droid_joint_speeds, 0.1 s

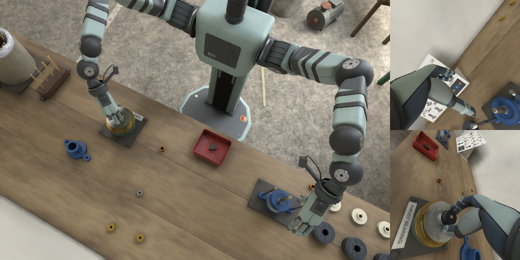R joints 142 48 31 98 26 -34 -85, 521 -243 113, 0 0 -100, 54 84 0, 39, tips 14 13 104, 20 65 106, 5 65 105, -8 34 55. L joints 152 43 24 68 50 -33 -64, 566 448 244, -1 1 -100, -100 0 1, 81, tips 13 10 103, 18 -89 104, 3 -89 105, -11 -90 102. Torso joints 657. Base. Camera 765 197 994, -35 -16 -92, -47 88 3

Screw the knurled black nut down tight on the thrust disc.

[-0.42, -0.69, -0.32, -0.99, -0.58, -1.75, -1.53, 0.53, 0.000, 0.000, 0.000, 0.000, 0.000, 0.000, 0.000, 0.000, 0.000, 0.000, 0.000, 0.000, 0.01, 0.00, 0.00, 0.01, 0.00, 0.00, 0.00, 0.00, 0.000, 0.000, 0.000, 0.000, 0.000, 0.000, 0.000, 0.000, 0.000, 0.000, 0.000, 0.000, 0.000, 0.000, 0.000, 0.00]
